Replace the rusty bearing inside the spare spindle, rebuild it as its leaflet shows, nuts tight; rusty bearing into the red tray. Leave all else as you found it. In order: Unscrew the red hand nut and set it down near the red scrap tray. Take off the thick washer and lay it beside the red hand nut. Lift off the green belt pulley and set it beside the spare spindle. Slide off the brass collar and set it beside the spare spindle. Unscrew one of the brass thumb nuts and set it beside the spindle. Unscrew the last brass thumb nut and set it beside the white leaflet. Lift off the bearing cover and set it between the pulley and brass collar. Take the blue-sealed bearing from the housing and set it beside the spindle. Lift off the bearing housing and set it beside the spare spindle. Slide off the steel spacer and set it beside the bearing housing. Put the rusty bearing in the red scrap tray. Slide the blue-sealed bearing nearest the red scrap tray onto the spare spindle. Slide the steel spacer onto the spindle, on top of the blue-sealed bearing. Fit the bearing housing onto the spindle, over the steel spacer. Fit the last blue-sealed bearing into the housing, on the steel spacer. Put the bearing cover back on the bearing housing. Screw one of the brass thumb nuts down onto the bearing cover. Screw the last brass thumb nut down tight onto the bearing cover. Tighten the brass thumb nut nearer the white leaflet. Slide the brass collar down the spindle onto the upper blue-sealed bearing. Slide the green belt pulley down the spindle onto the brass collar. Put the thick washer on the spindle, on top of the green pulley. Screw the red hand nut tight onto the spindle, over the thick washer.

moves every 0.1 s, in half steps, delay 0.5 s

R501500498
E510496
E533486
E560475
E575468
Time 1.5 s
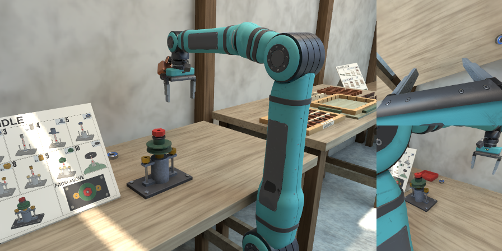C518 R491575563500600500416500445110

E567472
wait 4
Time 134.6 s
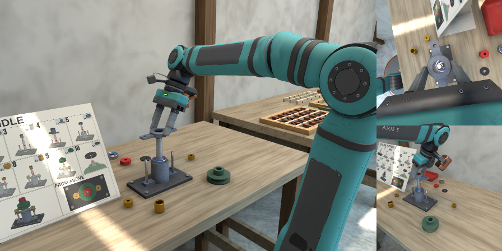C518 R476578475466589470434500575058

R590606425
R581628431
R571638442
R555638456
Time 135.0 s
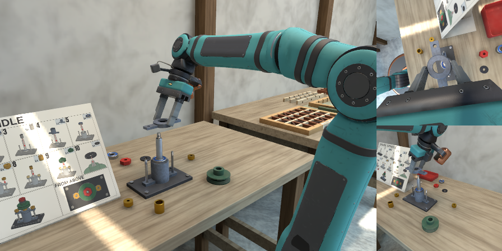C518 R481572471466589470434500575058

R541634466
R530622476
R521610483
R514594490
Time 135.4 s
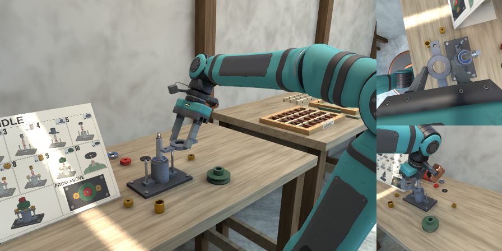C518 R494588460466589470434500575058

R507578493
R505562497
R502548498
R502532500
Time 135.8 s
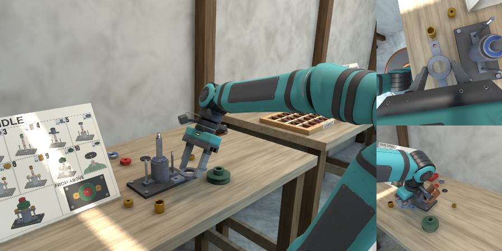C518 R500608455466589470434500575058

hold
hold
hold
R500504498502500500520
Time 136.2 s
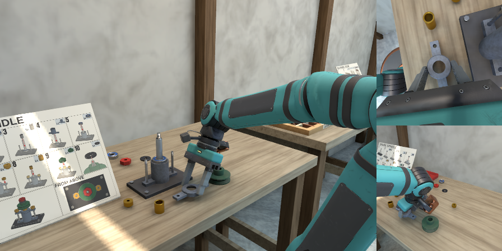C518 R502620453466589470434500575058

hold
R500502498
R500500500500500500500
hold
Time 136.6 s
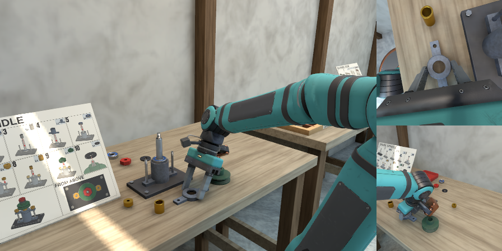C518 R502622454466589470434500575058

hold
hold
hold
hold
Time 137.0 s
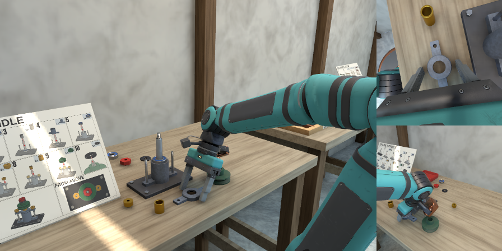C518 R502623453466589470434500575078

hold
R500502500
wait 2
R500474500
R500444500
R495398503
R489364508
R477340519
R463332529500500500488
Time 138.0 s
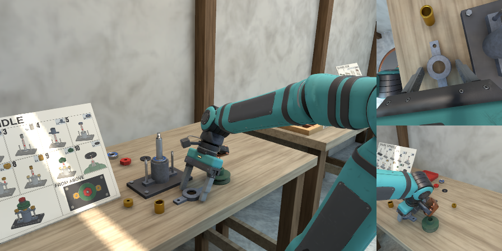C518 R502623454466589470434500575078

R445334542
R429346556
R410368571
R399398579
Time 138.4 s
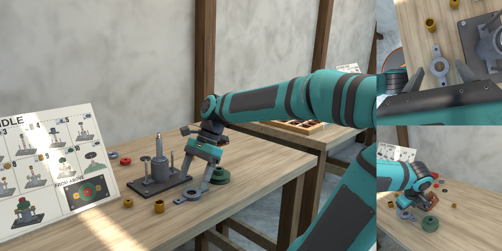C518 R501611454466589470434500575078

R403442576
R415488564
R442538545
R465578527
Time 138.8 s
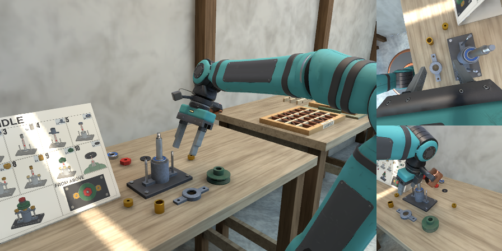C518 R494586460466590471434499575066

R484602514
R493614503
R498610500
R500600498
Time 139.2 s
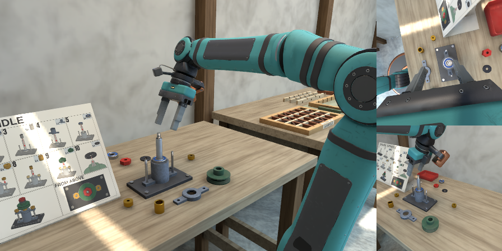C518 R480574471467590471434500575066

R502580498
R502562498
R502540498
R502522498500500500460
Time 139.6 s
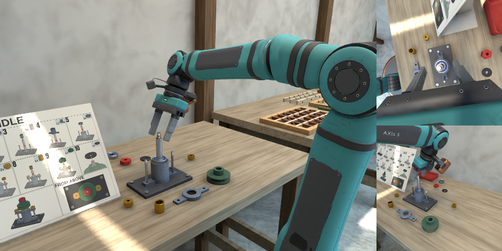C518 R476587474466589470434500575066

R500508500500500500460
R500504500500500500460
R500502500500500500490
R500502500500500500490
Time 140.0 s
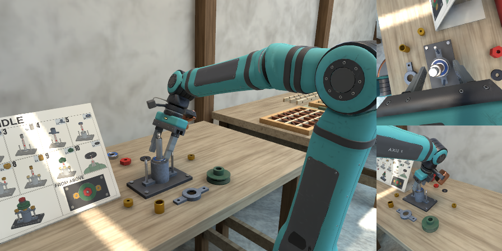C518 R476600474466589470434500575066

R500502498500500500490
hold
hold
hold
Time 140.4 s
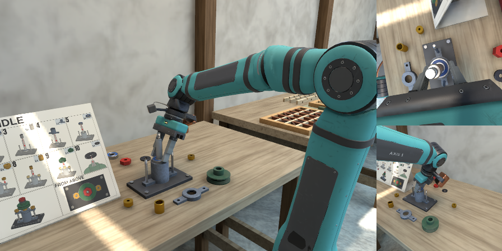C518 R476603474466589470434500575046

hold
R502478500
R502452500
R502418500
R500396498502500500500
R500382498
R500378498
R500384500
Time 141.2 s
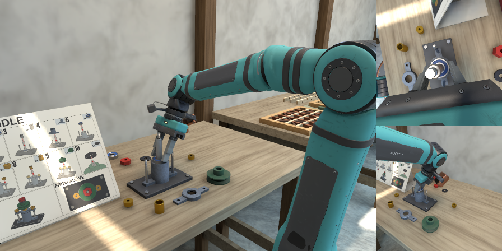C518 R476602474466589470434500575046

R504396501
R515426510
R531460523
R553508547
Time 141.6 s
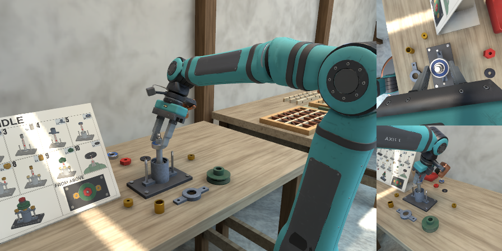C518 R476587474466589470434500575046

R575548564
R591582579
R599604584
R597618583
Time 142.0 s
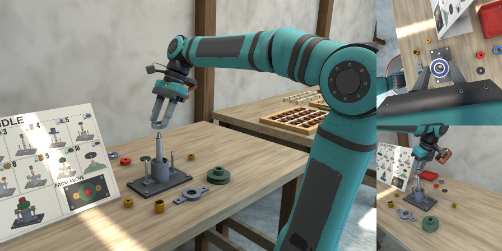C518 R477572475466589471434500575046

R590626578
R579630566
R565628554
R549622539
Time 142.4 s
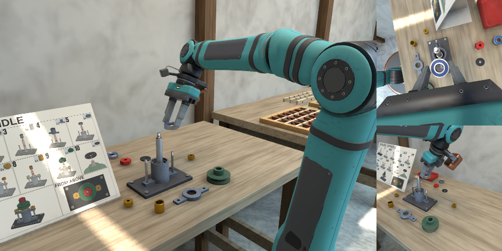C518 R487578484466589470434500575046

R534612527
R522598515
R513584506
R506566501
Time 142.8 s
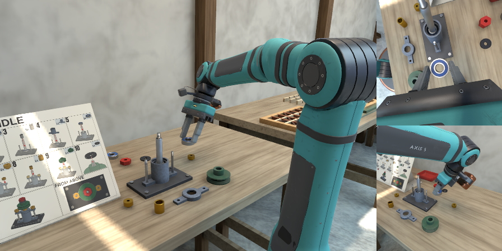C518 R500597496466589470434500575046

R502552498
hold
R500518498
R502506498
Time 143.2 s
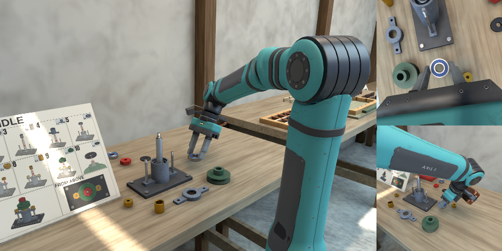C518 R505613501466589470434500575046

hold
hold
R500504498500500500520
hold
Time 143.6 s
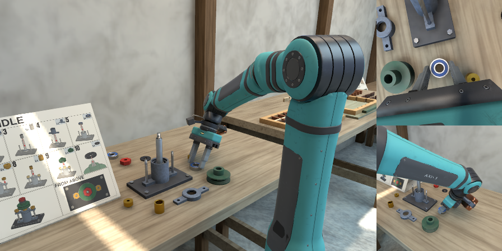C518 R506621501466589470434500575046

hold
hold
hold
hold
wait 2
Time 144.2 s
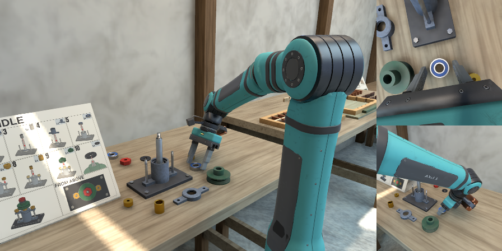C518 R506622501466589470434500575066

hold
R502498498
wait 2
R501478496
R495454493
R479424479
R459408461500500500512
R433408437
R412416418
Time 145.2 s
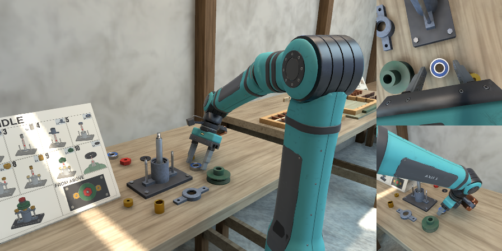C518 R506621501466589470434500575066

R401438410
R399456407
R407478412
R415494421
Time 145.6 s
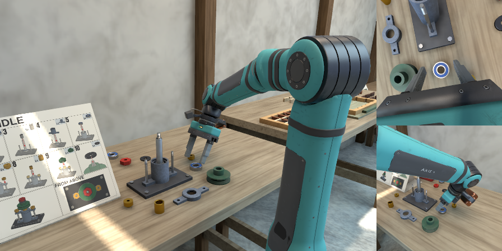C518 R503613499466589470434500575078

R431512436500500502500
R449528453
R470538471
R486540486
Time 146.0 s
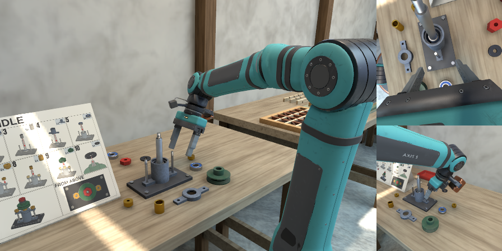C518 R490602487467590470434500575078

R495530493
R498518498500500500460
R500508498500500500460
R500504498500500500460
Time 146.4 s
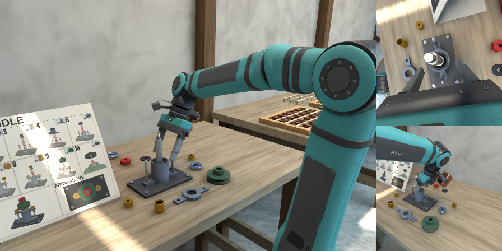C518 R478602476467589470434500575078

R502502498500500500490
R500502498500500500490
R500502498500500500490
hold
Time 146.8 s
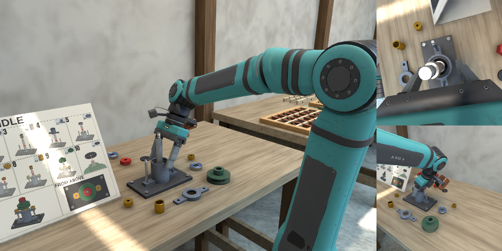C518 R476607475466589470434500575070

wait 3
R500476498
R500448498
R500414500
R502388500
R502374500
R502368498
R502368498
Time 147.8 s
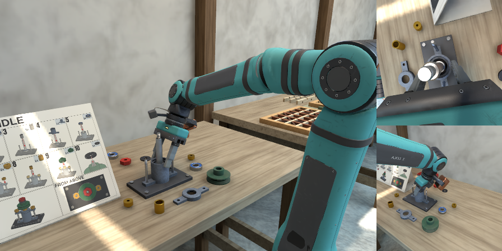C518 R476607475466589470434500575058

R502370498
R502370500
R500374502
R494388509
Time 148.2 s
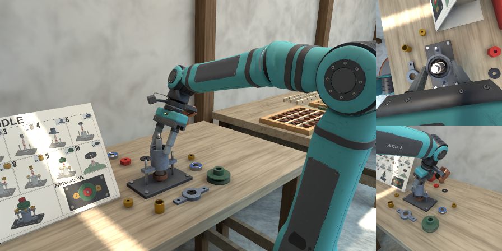C518 R476593475467589470434500575058

R486410522
R470450546
R456490570
R443542590
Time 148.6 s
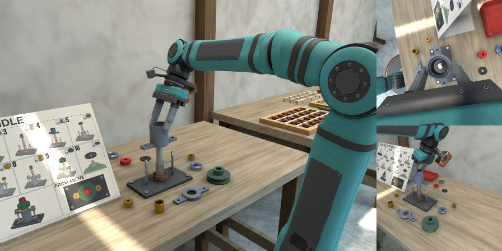C518 R476574475467589470434500575058

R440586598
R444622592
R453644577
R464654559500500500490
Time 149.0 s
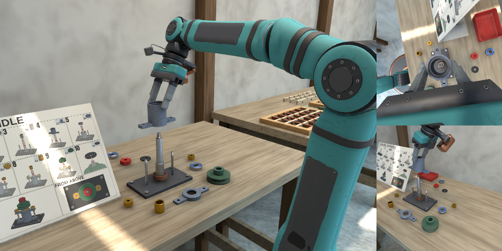C518 R475559477467589470434500575058

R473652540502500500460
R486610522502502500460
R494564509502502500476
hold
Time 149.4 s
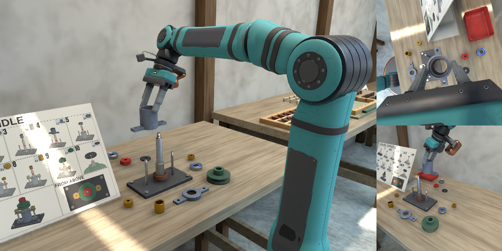C518 R466568491467589470433500575048

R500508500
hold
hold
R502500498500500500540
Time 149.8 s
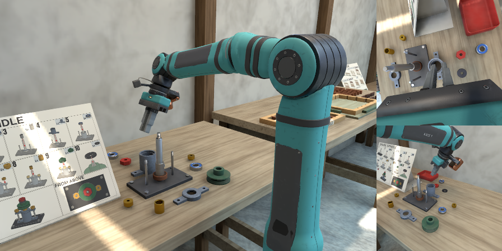C518 R461590499467589469433501574003

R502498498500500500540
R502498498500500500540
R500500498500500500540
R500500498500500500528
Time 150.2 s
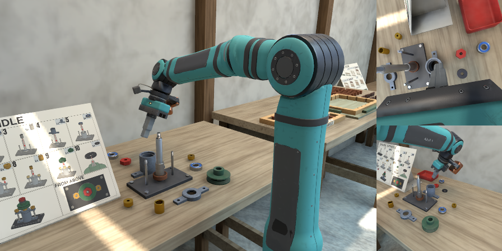C518 R461593500466589470434500575000

hold
hold
R505478493
R511454483
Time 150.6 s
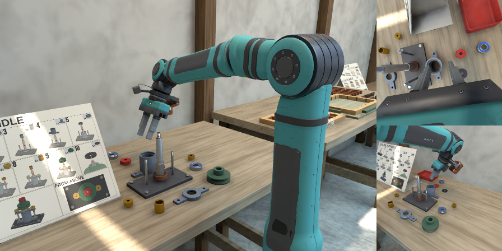C518 R461593500466589470434500575050

R527424458
R543408430500500500468
R562408402
R572420386
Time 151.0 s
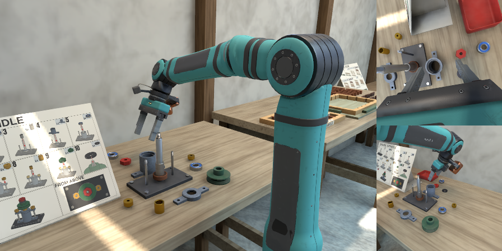C518 R461593500466589470434500575078

R570450389
R559480406500498502500
R540518435
R524550461
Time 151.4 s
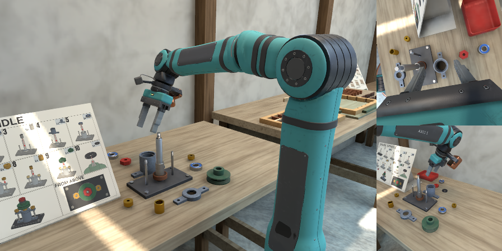C518 R465583493466589470434500575059

R511584483
R505610493
R502620498
R502618498
